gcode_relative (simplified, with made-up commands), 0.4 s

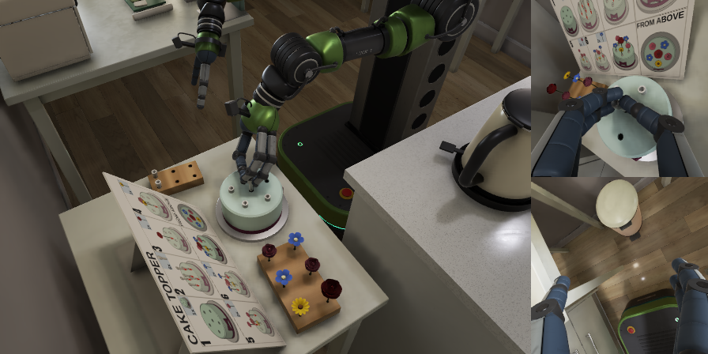R 513 -112 27, 36 13 -92, -36 -89 -27, 126, tips 0 -75 146, 12 74 147, -12 74 147. L 584 261 106, 59 57 -57, 25 -80 -54, 0, tips 0 8 144, 12 -4 144, -12 -12 146. Base. Camera 830 725 730, -34 -55 -77, -85 53 0

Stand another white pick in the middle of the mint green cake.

T2 G91 G1 X-0.7 Y-0.2 Z-1.4
T2 M100 (thumb) 0.0 1.2 1.4
T2 M100 (middle) 0.0 1.2 -0.1
